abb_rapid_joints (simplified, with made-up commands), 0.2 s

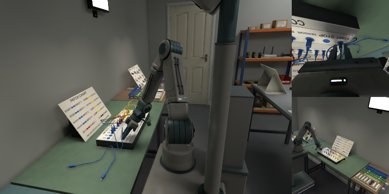R joints 78 29 35 140 -99 -18 31, 405 -180 77, 55 23 -80, -40 92 0, 21. Torso joints 521. Base. Camera -12 678 639, 28 -90 -32, -96 -28 -5
MoveAbsJ [77.8,28.7,35.4,140.0,-99.1,-18.3,30.6], v10, fine, tool0;
g_MoveTo 20.8;
Set_torso [521.2];
Set_base [0.0,0.0,0.0];

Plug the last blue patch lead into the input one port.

MoveAbsJ [77.1,24.5,33.6,140.2,-104.9,-21.6,37.7], v100, fine, tool0;
